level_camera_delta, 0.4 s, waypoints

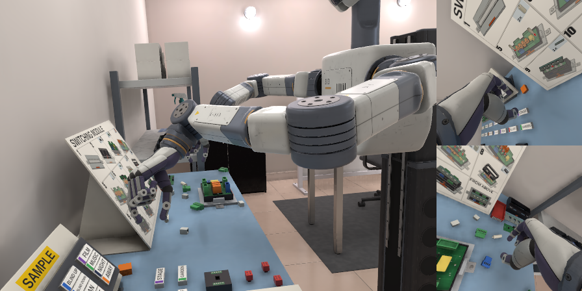R -92 253 1154, 1 100 0, -99 1 15, 18, tips 15 24 124, 15 70 125, 6 43 74, -10 40 66, -22 39 59. L -152 249 623, 8 92 -39, 95 4 30, 20, tips 15 -22 124, 15 -71 125, 6 -43 74, -10 -40 65, -22 -39 59. Base. Camera 351, -1 18 98, 100 6 0

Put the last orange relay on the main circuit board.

R500500500500500500499t500500500i500500500m500500500r500500500l500500500 L450560459485500491501t501500500i500500500m500500500r500500500l500500500 B500500500
